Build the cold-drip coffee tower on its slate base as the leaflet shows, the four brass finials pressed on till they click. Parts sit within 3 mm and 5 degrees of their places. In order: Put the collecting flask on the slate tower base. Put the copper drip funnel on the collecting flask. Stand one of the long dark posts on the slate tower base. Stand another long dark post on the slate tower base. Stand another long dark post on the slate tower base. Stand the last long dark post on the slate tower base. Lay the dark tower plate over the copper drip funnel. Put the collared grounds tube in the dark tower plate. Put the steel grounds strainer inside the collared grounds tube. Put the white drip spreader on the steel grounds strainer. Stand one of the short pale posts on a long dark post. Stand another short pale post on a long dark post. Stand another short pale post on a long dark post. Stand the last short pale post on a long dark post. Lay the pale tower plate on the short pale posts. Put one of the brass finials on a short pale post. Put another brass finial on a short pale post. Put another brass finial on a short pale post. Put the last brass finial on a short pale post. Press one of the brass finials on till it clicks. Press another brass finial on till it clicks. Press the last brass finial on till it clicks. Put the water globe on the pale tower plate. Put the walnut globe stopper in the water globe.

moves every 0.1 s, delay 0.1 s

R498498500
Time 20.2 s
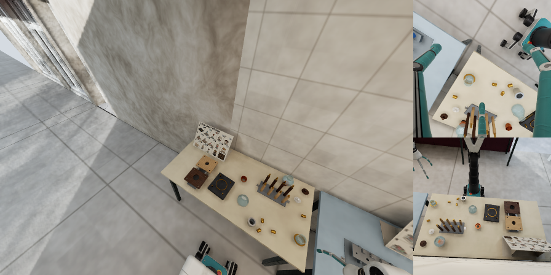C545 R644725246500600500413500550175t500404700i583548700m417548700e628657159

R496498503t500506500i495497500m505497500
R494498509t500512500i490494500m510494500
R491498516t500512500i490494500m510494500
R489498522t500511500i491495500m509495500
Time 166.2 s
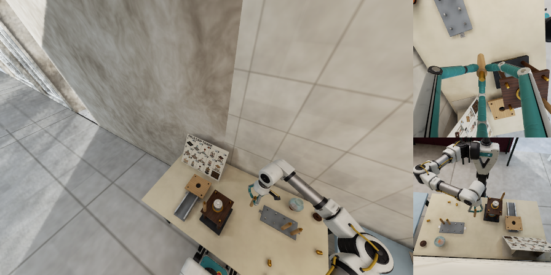C545 R569710330501600500402500479016t500485698i511507698m487507698e628646266

R437473521e463486543
R437474520
R437473520
R436474520
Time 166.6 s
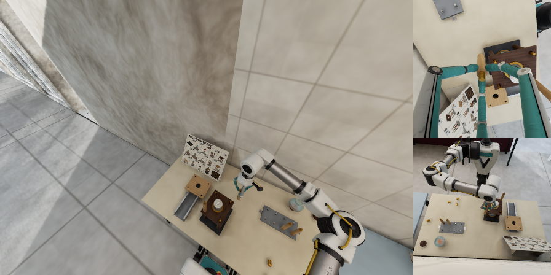C545 R547702337500600500402500479016t500485698i511507698m487507698e614640281

R436475521
R436478521
R441491519
R448505516
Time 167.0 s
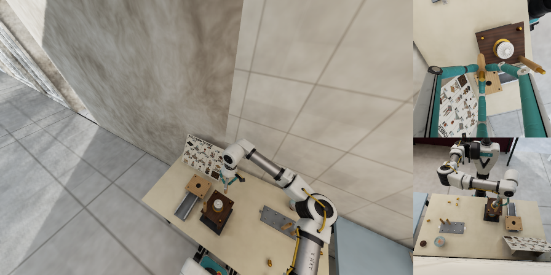C545 R526695345500600500402500479016t500485698i511507698m487507698e597635293

R466520511
R483527505
R496521501
hold
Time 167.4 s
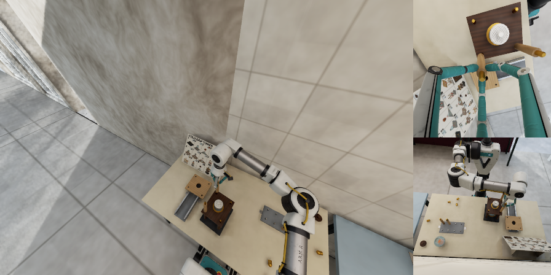C546 R518702347500600500402500479016t500485698i511507698m487507698e591639297

hold
R498499499
hold
hold
Rt500518494m525483487
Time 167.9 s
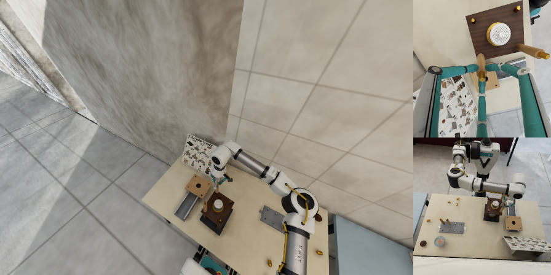C545 R518703347500600500402500479016t500485698i511507698m487507698e591639297

R499499499500500501500
R500500499500500503500
R501502498500500504500
R500503499
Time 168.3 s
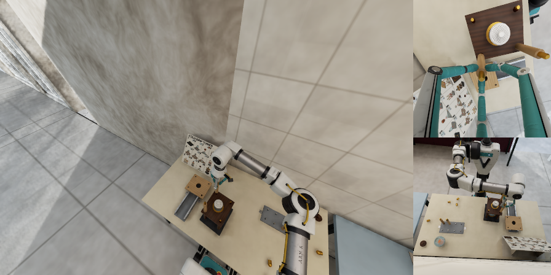C545 R519704347497600500402497479016t500485698i511507698m487506698e593640296

R499505499
R497506499i476485488m525485488
R498506499
R499506499
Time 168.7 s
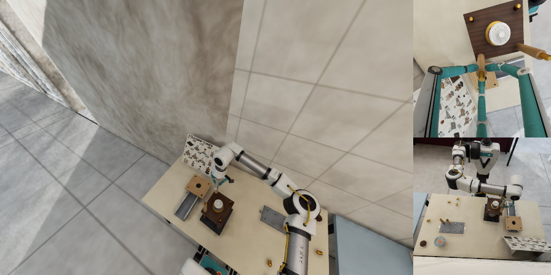C545 R518706347496600500402496479016t500485698i511506698m487507698e594642296

R499506500
R498506500
R498505500
R498505499
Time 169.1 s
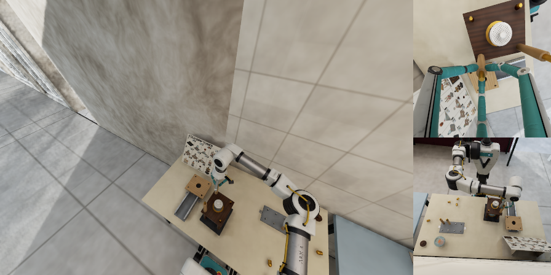C545 R518708347496600500402496479016t500485698i511506698m487507698e594643296

R499506499
R499506499
R499506500
R498505500
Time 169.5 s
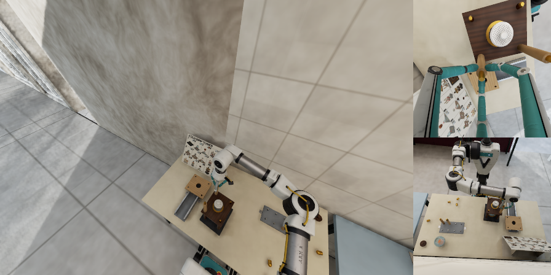C545 R518711347496600500402496479016t500485698i511506698m487507698e594645296

R498505500
R499504499
R499504499
R499499500i475485488m526484487
hold
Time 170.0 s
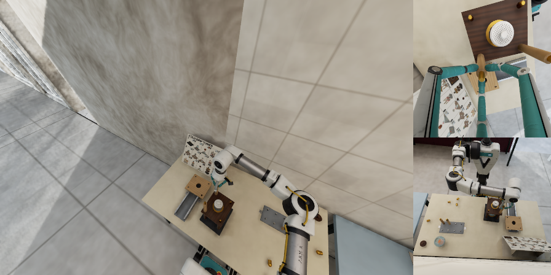C545 R518712347496600500402496479016t500485698i511506698m487507698e594645297

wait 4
R499500499t500509497i487492495m513492495
Rt500499500i500500501m500500501
Ri501500500m499500500
Rt500499500i501501500m499501500
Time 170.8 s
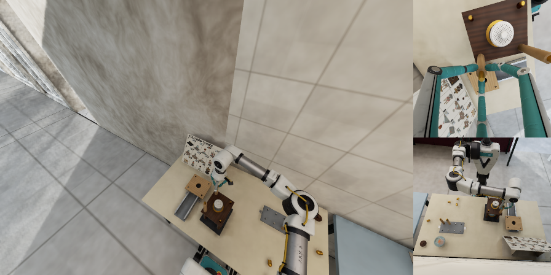C545 R518711347496600500402496479019t500483698i512507699m486507699e594645297

Rt500498500i501501499m499501499
R499496500t500498500i502501500m498501500
R498485499t500495500i506503500m495503500
R498473500t500496501i506503501
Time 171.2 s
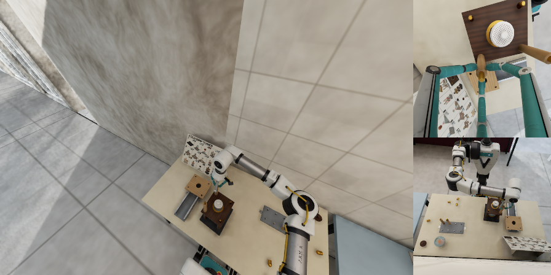C545 R518711347496600500402496479023t500481698i514508698m484509699e594644296

R498460499t500497501i505503501
R501454499m499501501
R516460493t500499500
R533474487
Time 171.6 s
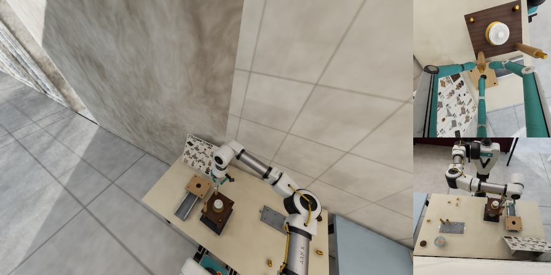C545 R519698347496600500402496479034t500477699i520511699m479511699e594637295

R549494480m500501500
R557508477
R560518476499500499500t500500501
R560522476
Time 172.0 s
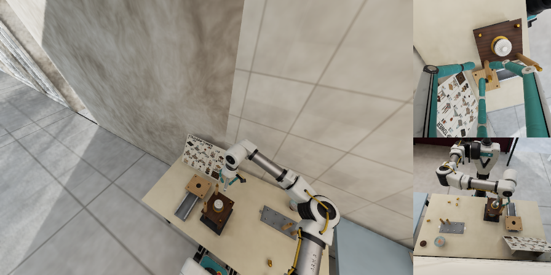C545 R536696341496600501402496479034t500476699i520511699m479512700e610639285

R559524477
R558524477
R558524477500500499500
R558524477
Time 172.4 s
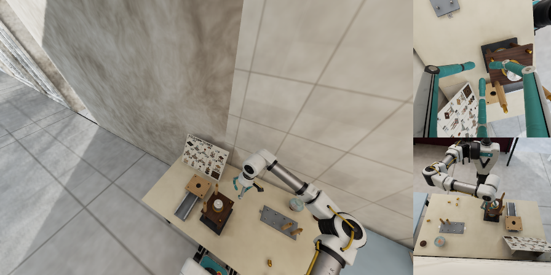C545 R557705333496600500402497479035t500476700i520511699m479512700e625645271

R559524477
R559524477499500498500
R559524477
R558524477
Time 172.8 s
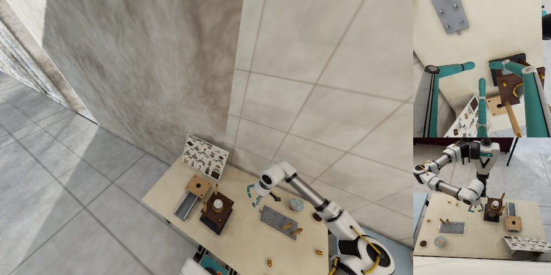C545 R578714325497600500402498479035t500476700i520511699m479512700e636651255

R558524477500500499500
R559524476
R559523477e515510451
R559523476500500499500
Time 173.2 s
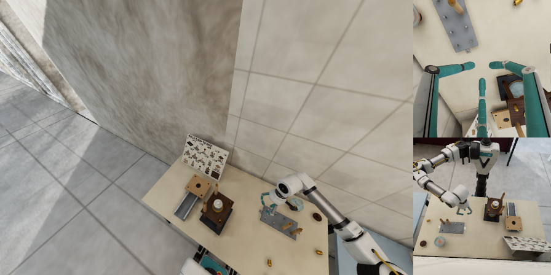C545 R598723318498600500402498479035t500476700i520511699m479512700e642656238

R559523477
R558524477
R558525477500500499500
R555525479500500498500
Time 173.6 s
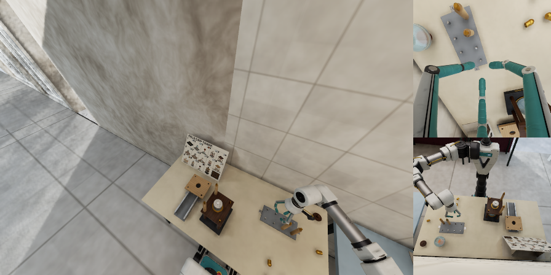C545 R619732310498600500402498479035t500476700i520511699m479512700e645659223

R541527483
R525525490
R510518495
hold
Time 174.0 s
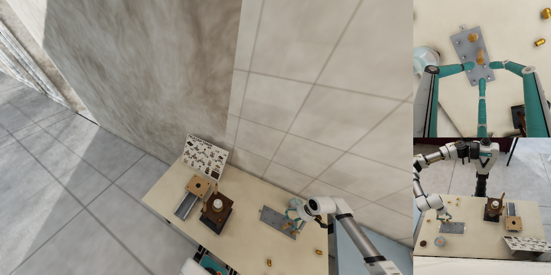C545 R633741305499600500402499479035t500476700i520511699m479512700e645662218

hold
hold
R498511500
R498524501
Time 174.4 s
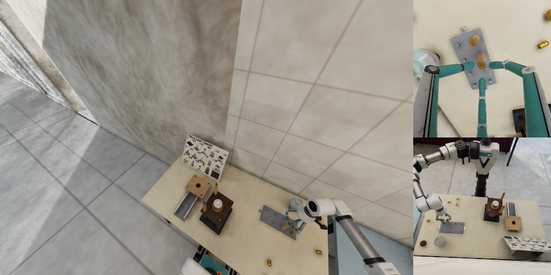C545 R633743305500600500402500479035t500476700i520511699m479512700e645663217

R498533501e499511504
R498532501e499510504
R498521500
R498510499
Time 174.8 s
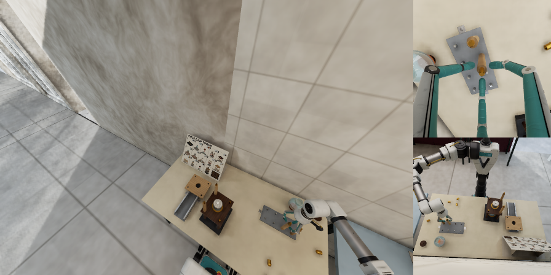C545 R633754305500600499402500479035t500476700i520511699m479512700e645666219

hold
hold
hold
Rt500504500i498499500m503498500
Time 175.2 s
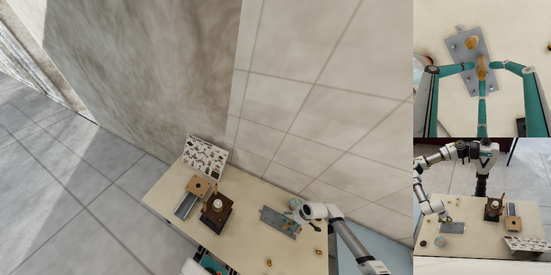C545 R633756305500600500402500479035t500476700i520511699m479512700e645666219

Rt500506500i496498500m504497500
Rt500506500m504497500
Rt500505500i496498500m505497500
Rt500501500i499500500m501500500
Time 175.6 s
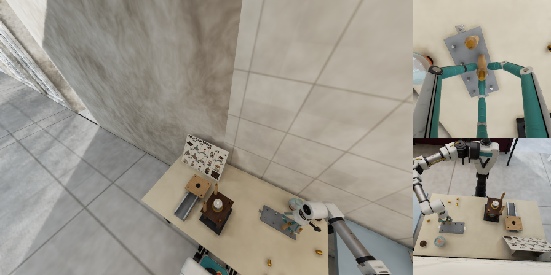C545 R633756305500600500402500479023t500483700i516509699m484509700e645666219

Rt500507498i492495498m508496498
Rt500513496i486491495m514492495
Rt500514495i484490494m517490494
R499496500t500511496i486492494m514491494
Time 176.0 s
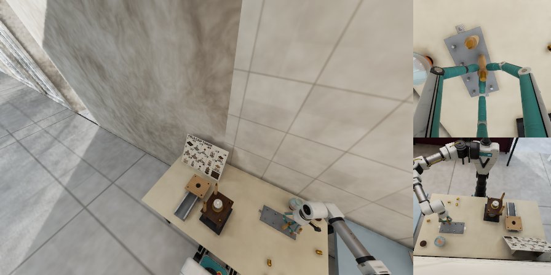C545 R633756305500600500402500479017t500487699i514508699m487508699e645666219

R499485500t500508497i488494496m511493496
R499472500t500507498i490495496m510494496
R498454500t500507498i490495497m509494497
R496442500
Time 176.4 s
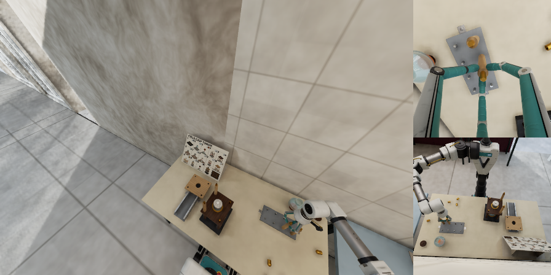C545 R633748305500600500402500479017t500486699i514508699m487508699e645664218

R486438500t500507498
R473440500t500506498i491495497
R457449500m509495497e500483507
R446458500e499484513
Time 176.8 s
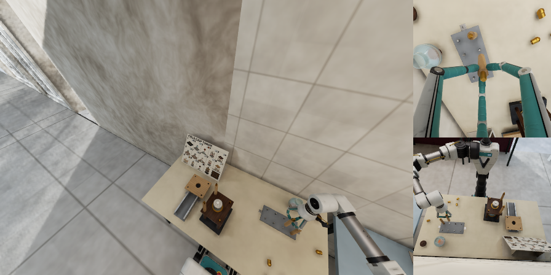C545 R626728306500600501402500479018t500486699i514508699m486508699e645658219

R438467500i491496497
R434473500
R432478500
R432480500
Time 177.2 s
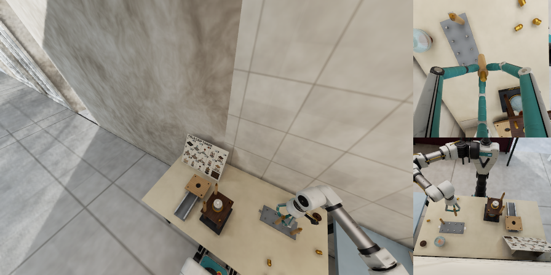C545 R605719306500600500402501479018t500486699i514508699m486508699e644654227

R431481500
R431482499
R431482499e487487541
R431482500
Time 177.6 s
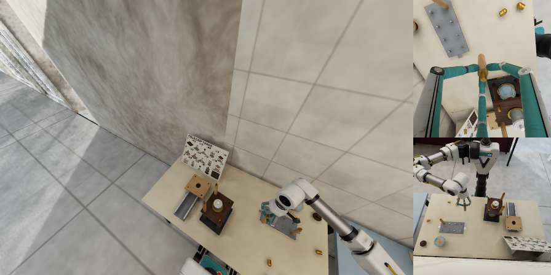C545 R581713305500600500402501479018t500486699i514508699m486508699e641650242

R431482500
R430482500
R431482500
R431483500
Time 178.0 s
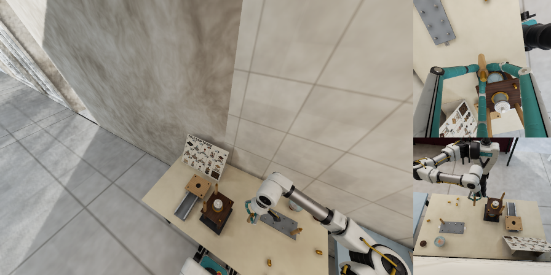C545 R558707305500600500402500479018t500486699i514508699m486508699e632644260

R431483499
R431483499
R431484500
R435487500
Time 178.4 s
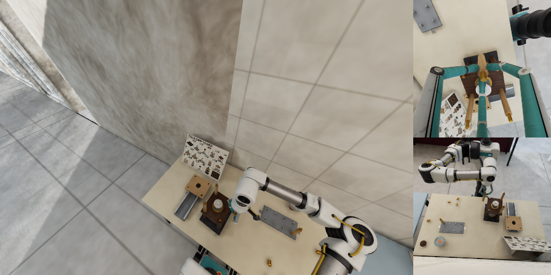C545 R535702305500600500402500479018t500486699i514508699m486508699e618638278

R450498499e467491528
R469509499
R486512499
hold
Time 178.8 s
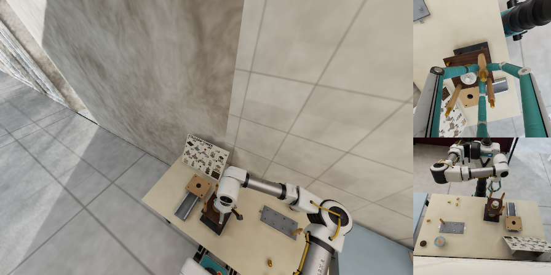C545 R523703305500600500402500479018t500486699i514508699m486508699e609635285

hold
hold
hold
hold
R500499500499500501500
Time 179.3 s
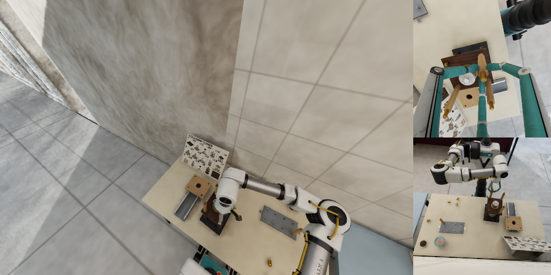C545 R522703305500600500402500479018t500486699i514508699m486508699e608636285

R501501500499500503500t500505499m510495496
R501503501
R500504500
R498505500
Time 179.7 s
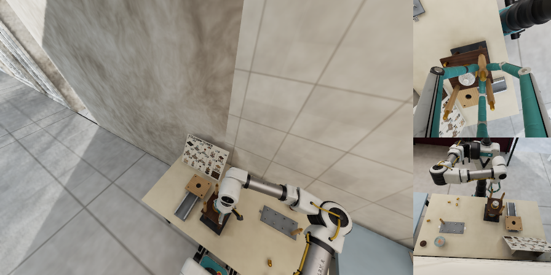C545 R522705305497600499402497479018t500486699i514508699m487508699e610638285

R497506499m508496497
R498506499i492497497
R499506499t500504498
R499506500t500504499m508496497
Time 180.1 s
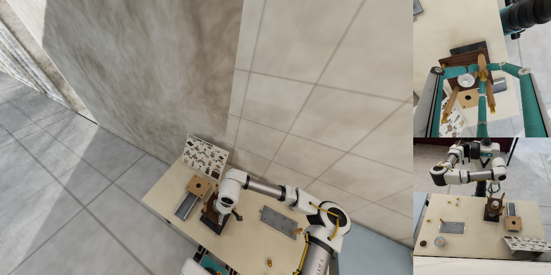C545 R522707305497600499402497479018t500486699i514508699m486508699e610639285

R498506500
R498505500t500507498i488494496m512494496
R498505500t500508498
R498506499t500507498i489495496
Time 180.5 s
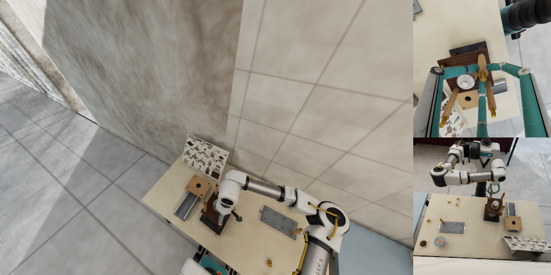C545 R522709305497600499402497479017t500486699i513508699m487508699e610640285

R498506499m511494496
R498506499t500505498i490496496m510495496
R499505500i491496497m509495497
R499504500t500505499
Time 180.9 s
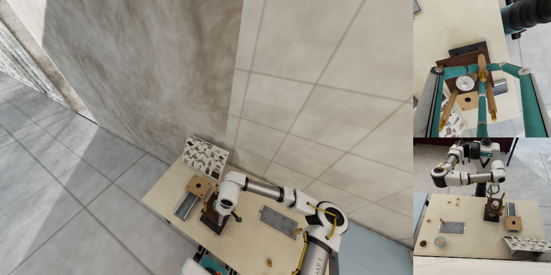C545 R522712305497600499402497479017t500486699i513508699m487508699e610642285

Rt500507498i488494496m512494496
R498498500t500510497i485492495m516492494
Rm515492494
R498498500
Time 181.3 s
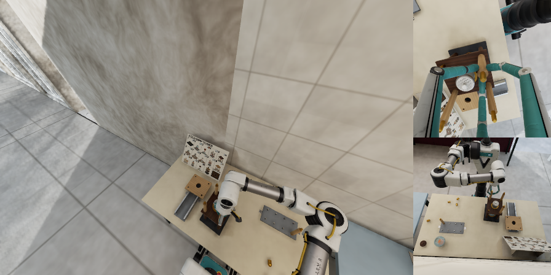C545 R522712305497600499402497479017t500486699i513508699m487508699e610642285

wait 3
R499499499t500508498i489495496m512494496
R499500499t500503499i496498499m504498499
Rt500499500i501500500m499500500
Rt500499500i501501500m499501500
R498498500t500498500i501501500m499501500
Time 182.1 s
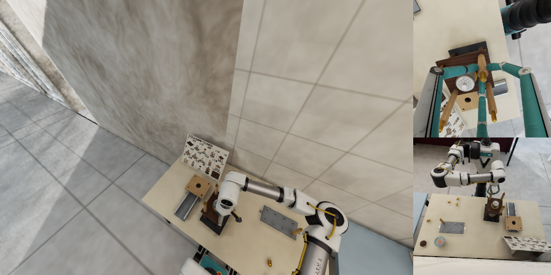C545 R522712305497600499402497479021t500485699i515509699m485509699e610642285

R498495500t500498500i502501500m498501500
R498485500t500493500i505503500m495503500
R499474500t500493500
R499462499
R502457499i502500500
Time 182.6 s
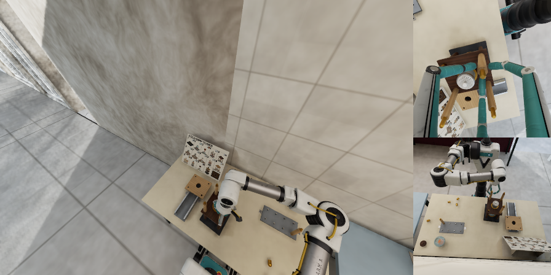C545 R522707305497600499402497479033t500477699i519512699m480512699e610638285

R520469498m499500500
R541486497
R558505495
R564514494
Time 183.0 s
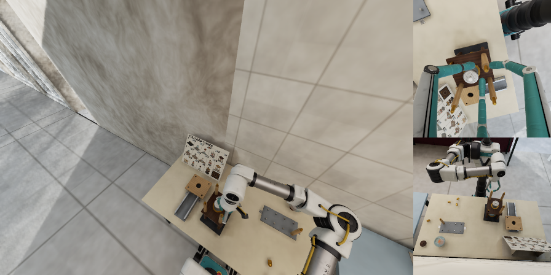C545 R532698304497600499402497479035t500477699i521511699m479512699e620637275

R564519494500500499500
R563521494
R562521495
R562521495
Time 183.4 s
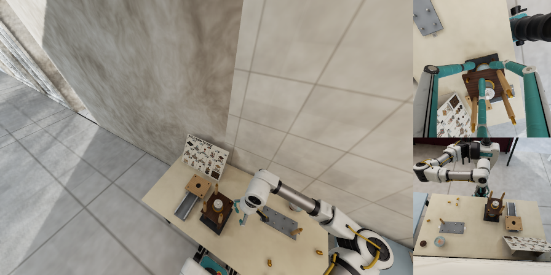C545 R554704303497600499402497479035t500477699i521511699m479512699e633645258

R562521495500500498500
R562521495
R562521495
R563521495
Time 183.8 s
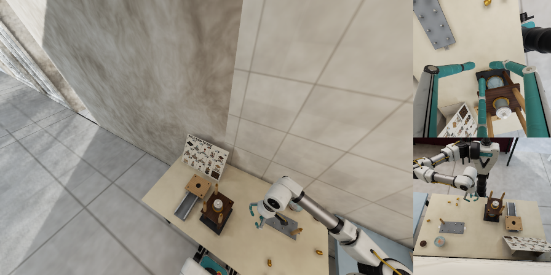C545 R576712302498600499402498479035t500477699i521511699m479512699e642652240

R563521494e512511448
R563521494
R563521495
R563521495
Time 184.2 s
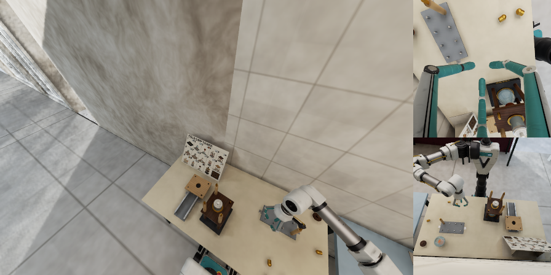C545 R598721301498600499402498479035t500477699i521511699m479512699e645656224

R563521495500500498500
R563521495
R563520495501500498500
R563521495
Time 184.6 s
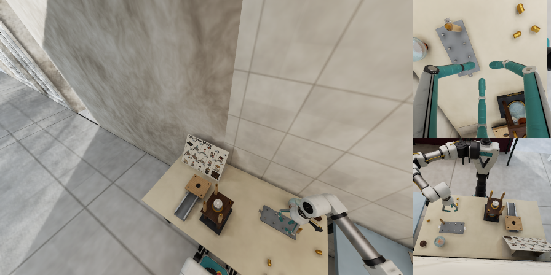C545 R620729299499600499402498479035t500477699i521511699m479512699e646659214

R562521495
R558523495
R544524496
R526524497
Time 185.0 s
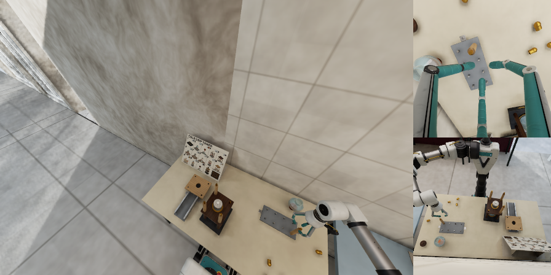C545 R642737298499600499402499479035t500477699i521511699m479512699e645662209

R511517498
hold
hold
hold
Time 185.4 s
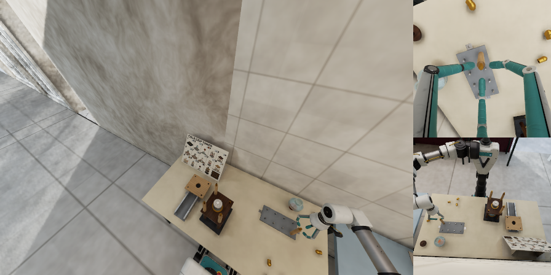C545 R647743297499600499402499479035t500477699i521511699m479512699e645663209

R497505502500501499500
R497513504501501498500
R497522503e500505503
R498526502e500506503
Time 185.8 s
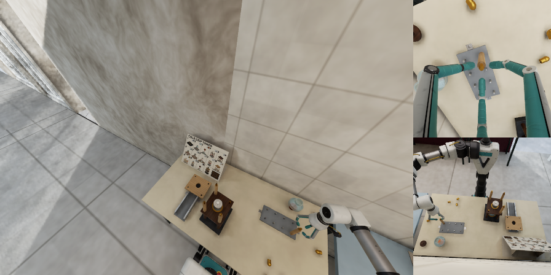C545 R647746298501600500402501480035t500477699i521511699m479512699e645664210

R498525500
R498521500
R498513499
hold
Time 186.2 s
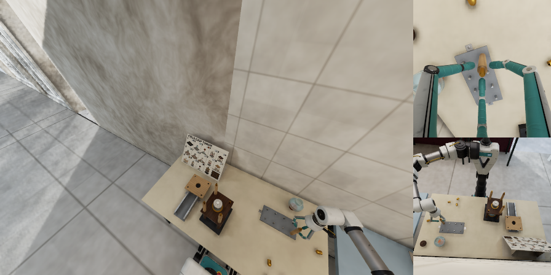C545 R646754298501600500402501480035t500477699i521511699m479512699e645666210

R499500499
R499498500
hold
Rt500502500i498499500m502499500
Rt500504500i496498500m504498500
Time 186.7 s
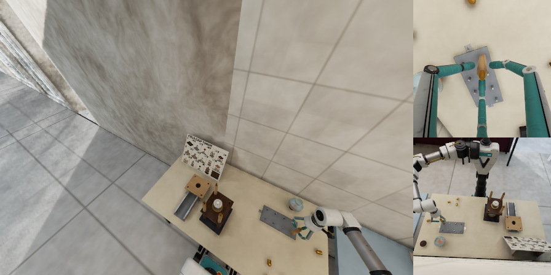C545 R646755298501600500402501480034t500477699i520511699m480512699e645666210

Rt500504500
Rt500504500i496498500m504498500
Rt500504500i497498500m504498500
Rt500504500i497498500m504498500
